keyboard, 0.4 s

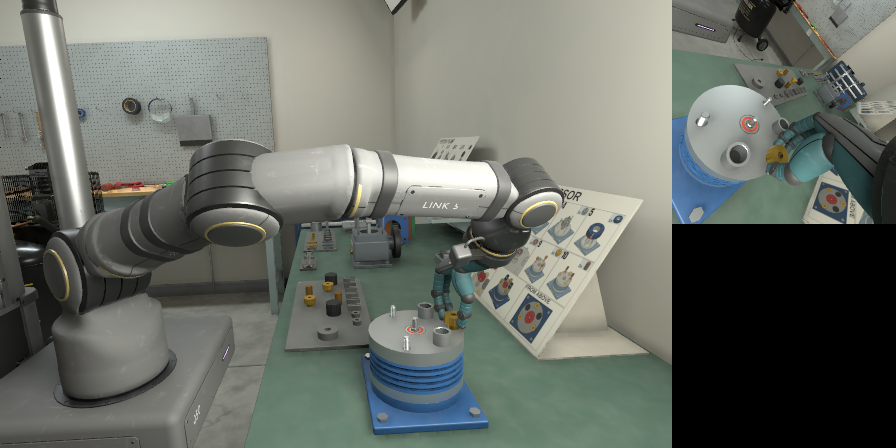R 162 251 531, 0 100 -1, -32 1 95, 19, tips 13 24 104, 21 56 105, 5 56 105. Base. Camera 368, -1 20 98, 100 4 0

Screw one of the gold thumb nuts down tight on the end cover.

> e49 x15
